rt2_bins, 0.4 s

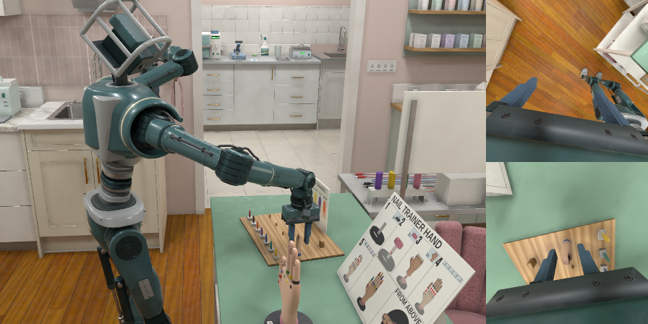R 437 -446 60, 0 0 -100, -97 23 0, 40. L 294 494 376, 0 0 -100, 0 -100 0, 110. Base. Camera -385 -1530 801, 46 82 -33, 87 -49 1

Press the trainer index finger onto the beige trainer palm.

0 128 128 128 129 127 128 255 128 128 128 128 128 128 0 128 128 128
